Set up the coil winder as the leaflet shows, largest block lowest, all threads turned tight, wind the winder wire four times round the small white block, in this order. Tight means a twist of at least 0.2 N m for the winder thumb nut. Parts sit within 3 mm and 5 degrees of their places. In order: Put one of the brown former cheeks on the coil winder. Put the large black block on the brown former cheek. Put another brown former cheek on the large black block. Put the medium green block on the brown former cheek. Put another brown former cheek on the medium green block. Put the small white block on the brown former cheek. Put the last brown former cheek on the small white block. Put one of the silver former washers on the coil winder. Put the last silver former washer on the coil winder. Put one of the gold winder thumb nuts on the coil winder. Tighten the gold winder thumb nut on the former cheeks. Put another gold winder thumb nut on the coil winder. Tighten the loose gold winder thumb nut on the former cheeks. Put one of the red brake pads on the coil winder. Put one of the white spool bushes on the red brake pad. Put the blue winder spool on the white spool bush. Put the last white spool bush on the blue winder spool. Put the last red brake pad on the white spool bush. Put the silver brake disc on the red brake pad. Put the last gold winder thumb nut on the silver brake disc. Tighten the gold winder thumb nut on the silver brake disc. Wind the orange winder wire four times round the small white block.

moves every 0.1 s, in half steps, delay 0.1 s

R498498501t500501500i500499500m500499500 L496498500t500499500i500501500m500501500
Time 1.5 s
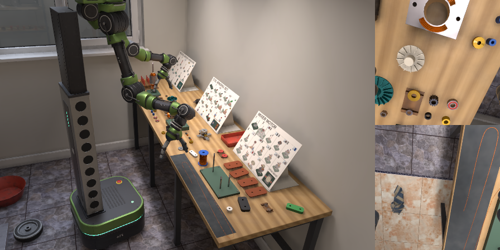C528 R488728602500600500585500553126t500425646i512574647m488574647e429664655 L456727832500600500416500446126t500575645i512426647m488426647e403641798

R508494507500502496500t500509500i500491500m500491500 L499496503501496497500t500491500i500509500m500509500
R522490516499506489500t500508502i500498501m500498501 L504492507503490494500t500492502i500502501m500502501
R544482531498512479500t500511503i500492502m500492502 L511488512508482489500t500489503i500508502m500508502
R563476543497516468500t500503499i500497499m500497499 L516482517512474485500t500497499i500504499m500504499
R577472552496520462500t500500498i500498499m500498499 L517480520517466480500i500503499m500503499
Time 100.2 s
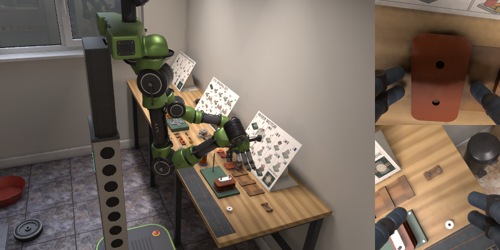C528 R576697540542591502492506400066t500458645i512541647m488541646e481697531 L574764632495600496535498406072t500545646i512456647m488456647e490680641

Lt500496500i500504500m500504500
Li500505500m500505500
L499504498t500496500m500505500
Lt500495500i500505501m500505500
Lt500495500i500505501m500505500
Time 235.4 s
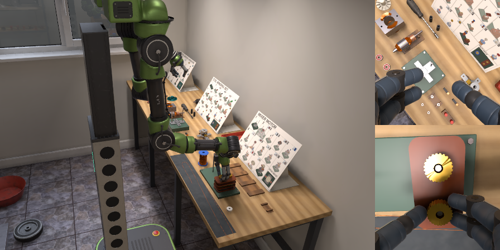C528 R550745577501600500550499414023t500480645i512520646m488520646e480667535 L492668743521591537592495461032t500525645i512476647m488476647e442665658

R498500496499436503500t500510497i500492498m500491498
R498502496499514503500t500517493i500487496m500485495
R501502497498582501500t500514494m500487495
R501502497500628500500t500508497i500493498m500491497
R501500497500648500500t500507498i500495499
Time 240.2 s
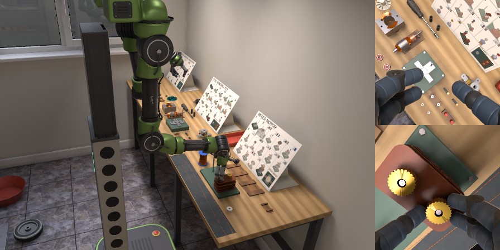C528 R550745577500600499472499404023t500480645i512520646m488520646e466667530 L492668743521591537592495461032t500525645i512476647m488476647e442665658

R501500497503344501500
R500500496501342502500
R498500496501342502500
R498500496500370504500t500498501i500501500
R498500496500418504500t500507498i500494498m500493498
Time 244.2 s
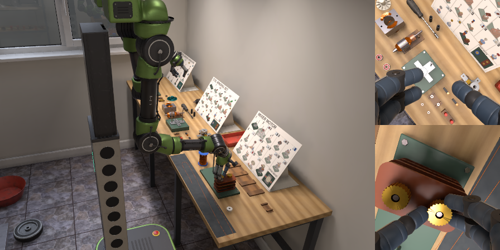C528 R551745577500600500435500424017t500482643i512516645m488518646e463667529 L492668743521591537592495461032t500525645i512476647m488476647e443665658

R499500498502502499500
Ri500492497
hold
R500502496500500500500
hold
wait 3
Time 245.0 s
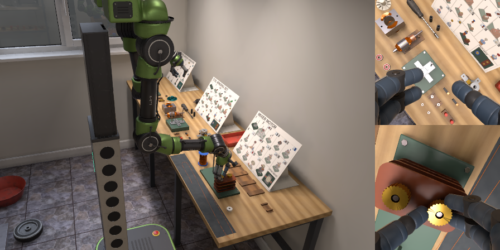C528 R551745577500600500434500425017t500482643i512516645m488518646e463667529 L492668743521591537592495461032t500525645i512476647m488476647e442665658

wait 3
Rt500507497i500495498m500492497
Rt500502499i500498499m500498499
R498502496500492500500t500499500i500501500m500501500
R499502498500458500500t500499500i500501500m500501500
R497502499500420500500
R497502499500390500500
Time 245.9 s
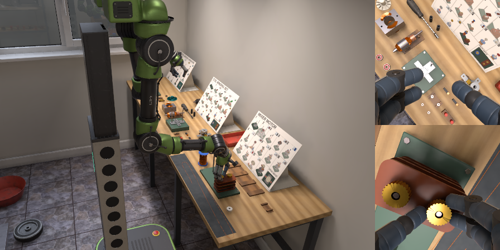C528 R551745577500600499443499418021t500480644i512518646m488519646e464667529 L492668743521591537592495461032t500525645i512476647m488476647e442665658

R497502499503378501500
R499502498503374501500
R499500498503372501500
R501500497501372502500
R499500498501372502500
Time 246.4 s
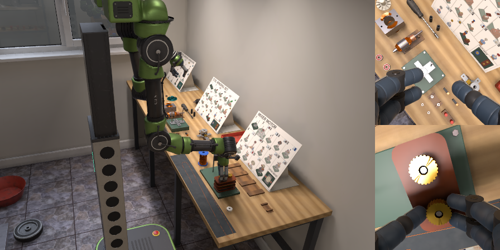C528 R550745577501600500524500403022t500480644i512519646m488519646e474667533 L492668743521591537592495461032t500525645i512476647m488476647e442665658

R498500496501372502500
R498500496501382502500t500497502i500502501m500496501
R498500496499418503500t500501501i500499500m500498500
R499502498499458503500t500510497i500492498m500491497
R501502497498490501500t500519492i500485495m500486494
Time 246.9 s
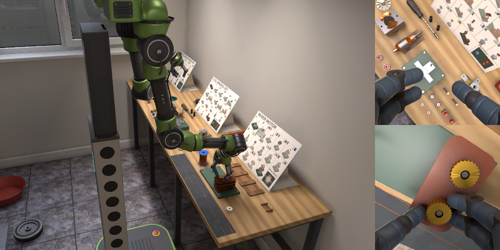C528 R550745577500600500585500447022t500479645i512519646m488518647e487666537 L492668743521591537592495461032t500525645i512476647m488476647e442665658

R501502497500510500500t500519491i500484494m500484493
R501500497500540500500t500516494i500485495m500485495
R502500499500570500500t500512496i500488496m500489496
R502500499500592500500
R502500499502600499500i500489496
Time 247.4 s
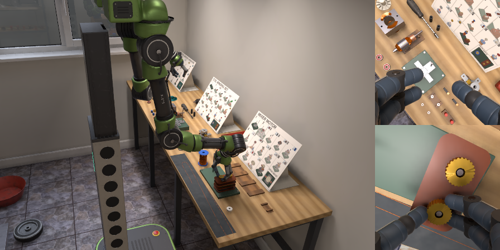C528 R550745577500600500572500431018t500482644i512516646m488517646e486667537 L492668743521591537592495461032t500525645i512476647m488476647e442665658

R501500497502602499500t500513495i500490497
R501502497502604499500
R501502497502604499500
R501500497502604499500t500514495i500489496m500487496
R501500497502604499500t500516493i500488495m500485494
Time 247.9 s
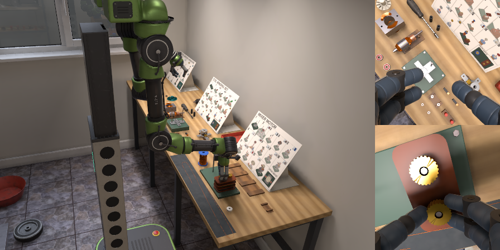C528 R550745577500600500509500400017t500482644i512516646m488517646e474667533 L492668743521591537592495461032t500525645i512476647m488476647e442665658

R499500498500604500500t500518492i500486494m500483493
R499502498499604498500t500519492i500485494m500482493
R499500498501596497500
R499500498501568497500
hold
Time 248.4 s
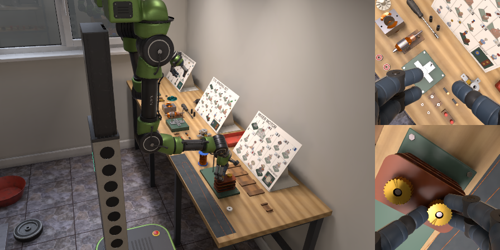C528 R551745577500600499442499419017t500483644i512515646m488517646e465667530 L492668743521591537592495461032t500525645i512476647m488476647e442665658

hold
hold
hold
R499502498
hold
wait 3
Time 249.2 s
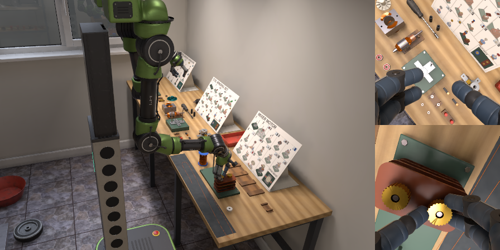C528 R551745577500600500434500425017t500483644i512516646m488517646e463667529 L492668743521591537592495461032t500525645i512476647m488476647e442665658

Rt500510496i500491497m500489496
Rt500501500i500499500m500499500
Rt500499500i500501500m500501500
R498502496t500497500i500502500m500502500
Ri500502500m500502500
hold
Rt500500499i500500499
Rt500501500
R500502496500482500500
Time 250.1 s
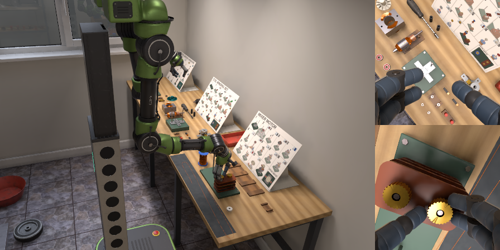C528 R551745577500600500434500425024t500480643i512520646m488521647e463667529 L492668743521591537592495461032t500525645i512476647m488476647e442665658

R498502496500446500500
R498502496500410500500
R499502498500384500500
R499502498501374502500
R499502498501370502500
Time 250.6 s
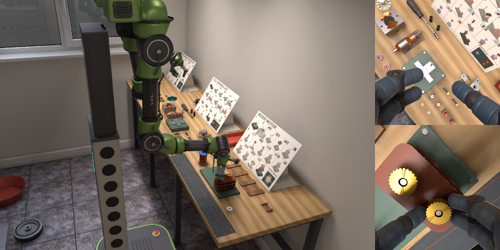C528 R550745577501600499476499403024t500480644i512520646m488521647e467667531 L492668743521591537592495461032t500525645i512476647m488476647e442665658

R499500498503384501500
R501500497503420501500
hold
hold
R498502496
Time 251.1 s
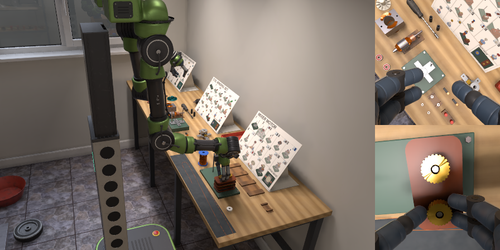C528 R550745577501600501536500407023t500480644i512520646m488521647e477667534 L492668743521591537592495461032t500525645i512476647m488476647e442665658

hold
Rt500499502i500500501m500497500
Rt500502502i500497501m500495500
Rt500502501m500495500
Rt500505500i500496500m500499500
Rt500506498i500496499m500494498
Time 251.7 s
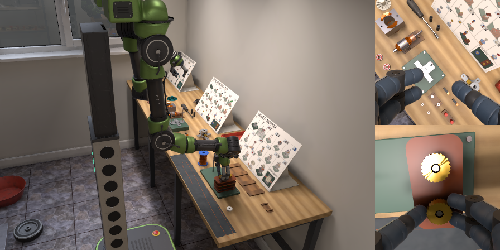C528 R550745577500600500537500407021t500481646i512518647m488519647e478667534 L492668743521591537592495461032t500525645i512476647m488476647e442665658

Rt500514494i500490496m500488495
Rt500519491i500486494m500483493
R501502497500514500500t500517492m500485494
R501500497500530500500t500517492i500486495m500484494
R501500497500544500500t500518492i500486495
R498500496500550500500t500519492i500485495m500483494
R498500496500554500500
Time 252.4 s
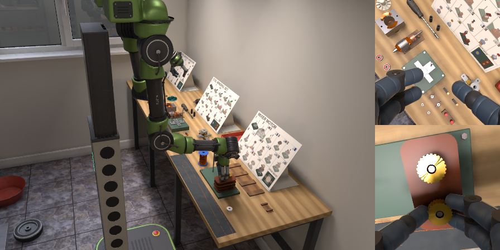C528 R550745577500600500525500403017t500483645i512517646m488517646e476667534 L492668743521591537592495461032t500525645i512476647m488476647e442665658

R498500496500554500500
R499500498500546500500
R499500498502534499500
R498500496502526499500
R498500496502520499500
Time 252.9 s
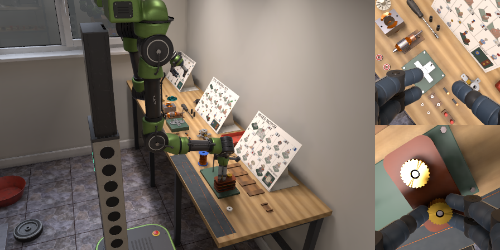C528 R550745577500600500493500400017t500483645i512517646m488517646e470667532 L492668743521591537592495461032t500525645i512476647m488476647e442665658

R498500496500520500500t500518492i500485494m500485494
R499500498500518500500
R499500498500518500500
R498500496500518500500
R498500496500520500500t500517493
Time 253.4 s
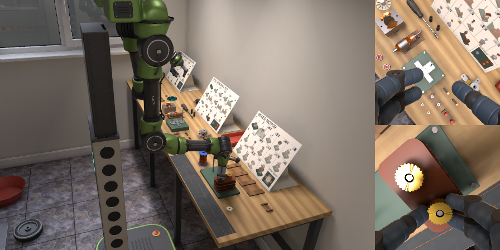C528 R550745577500600500479500402017t500483645i512517646m488517646e468667531 L492668743521591537592495461032t500525645i512476647m488476647e442665658

R498500496500520500500
R499500498502520499500
R499500498502518499500
R498500496502514499500
hold
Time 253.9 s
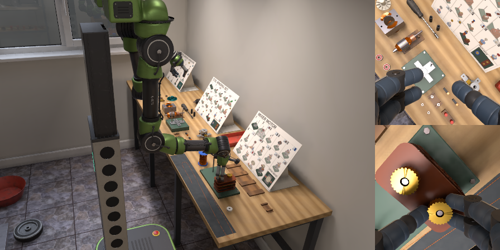C528 R550745577500600500467500406017t500483645i512517646m488517646e467667531 L492668743521591537592495461032t500525645i512476647m488476647e442665658

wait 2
Rt500515494i500488495m500488495
Rt500506498i500495498m500495498
Rt500499500i500501500m500501500
Rt500498500i500502500m500502500
Rt500497500i500503500m500503500
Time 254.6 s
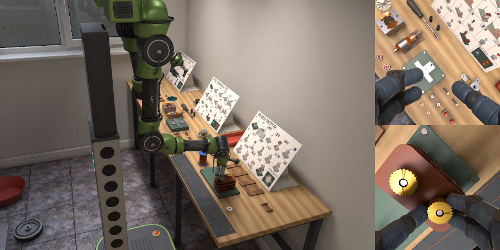C528 R550745577500600500464500407020t500482645i512519646m488518646e466667530 L492668743521591537592495461032t500525645i512476647m488476647e442665658

R501502497t500497500i500503500m500503500
hold
hold
R500502496500498500500t500499500m500501500
R500502496498468501500t500498500m500501500
R500502496498426501500
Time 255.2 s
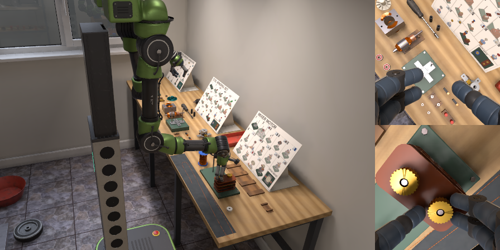C528 R550745577500600500464500407027t500478645i512522647m488521647e466667530 L492668743521591537592495461032t500525645i512476647m488476647e442665658

R500502496500390500500m500501500
R500502496501376502500
R499502498503400501500
R499500498501440502500
hold
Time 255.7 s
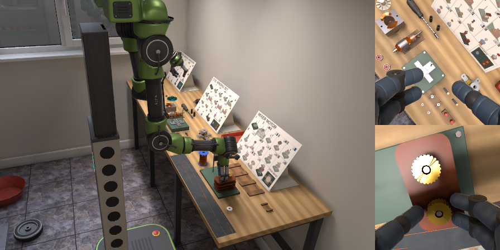C528 R550745577501600500526500404029t500476645i512522647m488523647e476667534 L492668743521591537592495461032t500525645i512476647m488476647e442665658

hold
hold
R501502497
Rt500504500i500495500m500495500
hold
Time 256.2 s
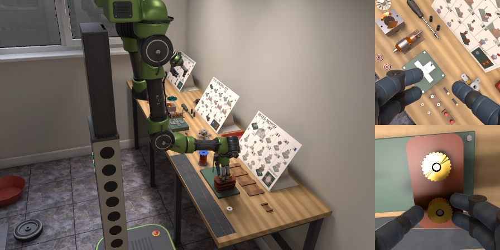C528 R550745577500600500537500407029t500476645i512522647m488523647e478667534 L492668743521591537592495461032t500525645i512476647m488476647e442665658

Rt500504500i500495500m500495500
Rt500504500i500495500m500498500
Rt500504500i500500499m500500499
Rt500506498i500495498m500494498
Rt500512495i500489496m500488496
Rt500514494i500487496m500486496
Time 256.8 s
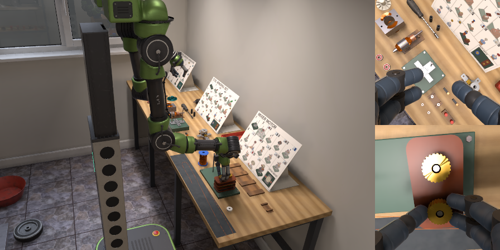C528 R550745577500600500537500407019t500482645i512518646m488518646e478667534 L492668743521591537592495461032t500525645i512476647m488476647e442665658

R500502496500506500500i500487495
R500502496500522500500i500488496
R501502497500536500500
R499500498502548499500
R499500498502552499500t500515494i500488496m500486495
R496502497502554499500t500517493i500487495m500484494
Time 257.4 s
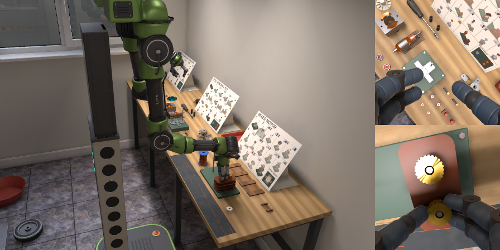C528 R550745577500600500522500402017t500483645i512516646m488518647e475667534 L492668743521591537592495461032t500525645i512476647m488476647e442665658

R496502497500550500500t500518492i500486495m500483493
R496502497500540500500i500487495
R495502498500530500500t500517492i500489495
R494502497500522500500t500516493i500490496
R492502497500520500500
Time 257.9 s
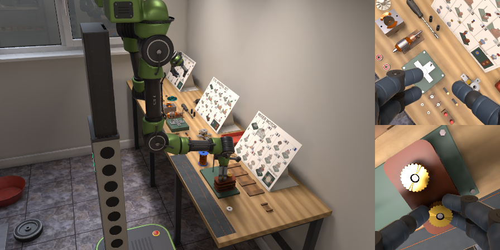C528 R551745577500600500491500400016t500484644i512514646m488519647e471667532 L492668743521591537592495461032t500525645i512476647m488476647e442665658

R492500497501520502500t500517493i500490496m500480492
R492500497501520502500
R492502497503520501500
R492502497500518500500
R492502497500518500500
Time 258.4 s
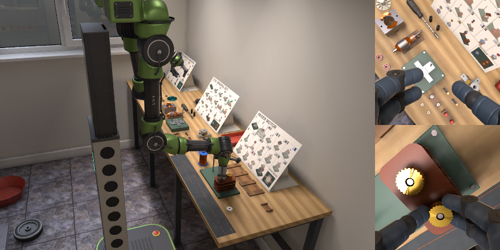C528 R551745577500600500478500402016t500484644i512513646m488519647e469667531 L492668743521591537592495461032t500525645i512476647m488476647e442665658

R493502499500518500500
R493502499501520502500
R498502496500498500500
hold
hold
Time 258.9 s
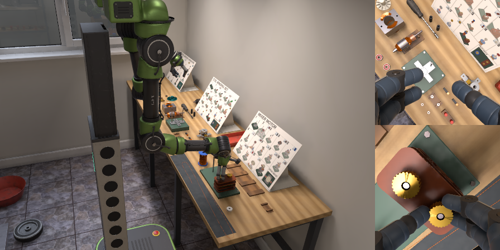C528 R551745577501600500468500405016t500484644i512513646m488519647e467667531 L492668743521591537592495461032t500525645i512476647m488476647e442665658

L498500496
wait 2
Rt500513495i500492497m500483494
Rt500505498i500497499m500493498
Rt500499500i500501500m500501500
Rt500498500i500502500m500502500
Rt500497500i500503500m500503500
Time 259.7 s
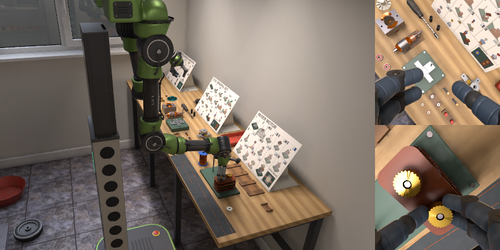C528 R551745577501600499472500404019t500482644i512515646m488521647e468667531 L492668743521591537592495461032t500525645i512476647m488476647e442665658

Rt500496500i500504500m500504500
Rt500495500i500508500
Rt500496501i500509500m500501500
Rt500497501i500506501
R496500497i500502501
R495498498501500502500t500495500i500503500m500503499
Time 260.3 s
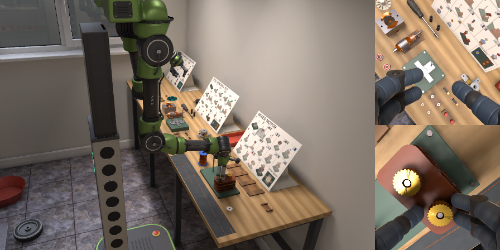C528 R551745577501600500472500404031t500476645i512524646m488525647e468667531 L492668743521591537592495461032t500525645i512476647m488476647e442665658

R494480501i500504500m500504500
R496460505501498502500t500496500m500504500
R504450534503492501500
R512450570501484502500i500501500
R519458605500480500500
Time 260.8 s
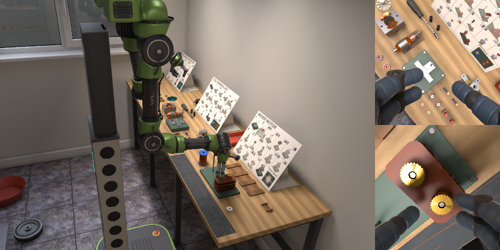C528 R550740579500600500473500404040t500471645i512528647m488528647e467667531 L492668743521591537592495461032t500525645i512476647m488476647e442665658

R522464624500480500500t500499500
R522468633500480500500
R521470636503480501500
R520472636503482501500
R520476636503482501500
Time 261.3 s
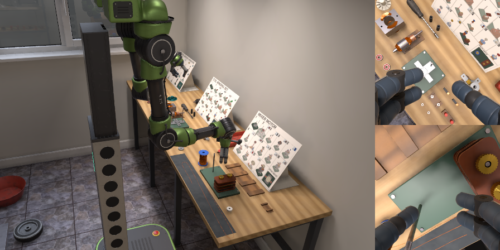C528 R555733603500600500487500401041t500471645i512528647m488528647e480667537 L492668743521591537592495461032t500525645i512476647m488476647e442665658

R521478636502482499500
R521478636502482499500
R522480637502482499500
R521482636500480500500
R521486631500480500500
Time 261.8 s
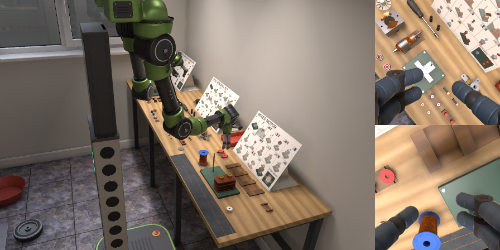C528 R559728631500600500499500400041t500470645i512528647m488528647e496662553 L492668743521591537592495461032t500525645i512476647m488476647e442665658

R518490621502480499500
R514496596503482501500
R509502570503486501500
R504504538502490499500
hold
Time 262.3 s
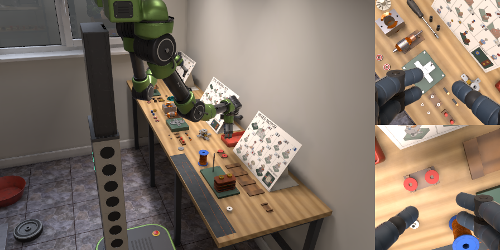C528 R563727655499600500513500401041t500470645i512528647m488528647e510651572 L492668743521591537592495461032t500525645i512476647m488476647e442665658

R499502503502498499500
R498500496
hold
hold
hold
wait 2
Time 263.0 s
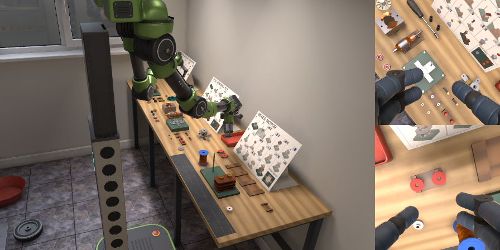C528 R564727657500600500515500401041t500470645i512528647m488528647e511649574 L492668743521591537592495461032t500525645i512476647m488476647e442665658

R498498496
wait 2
R498502496 L498502496
R498512496e507498521 L498512496e500508518
R498528496e506514520 L498528496e500524518
R498546496e507530521 L500546496e502540517
R498560496e508536523 L500562496e500550513
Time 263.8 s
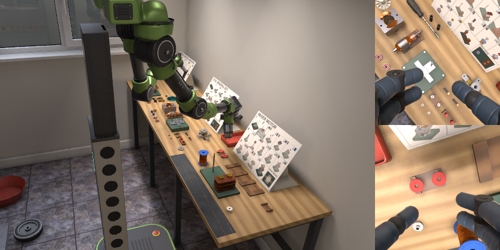C528 R564730657500600500515500401041t500470645i512528647m488528647e511650575 L492670743521591537592495461032t500525645i512476647m488476647e442666657

R500566496e509536525 L501568497e499552512
R500560496e507538521 L501562497e500552513
R498558496e507538521 L498558496e501550515
R497554495e506540520 L498554496e501550515
R497554495e506540520 L498554496e502550517
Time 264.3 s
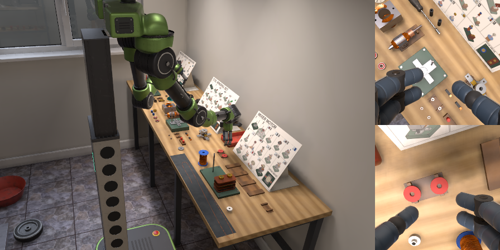C528 R564742657500600500515500401041t500470645i512528647m488528647e512660575 L492683743521591537592495461032t500525645i512476647m488476647e442677657

R498550496e505542518 L500552496e503550519
R498552496e505542518 L500552496e503552519
R498552496e505542518 L500552496e502552517
R497550495e503542519 L498550496e501550520
R498540496e501544515 L498540496e503548523
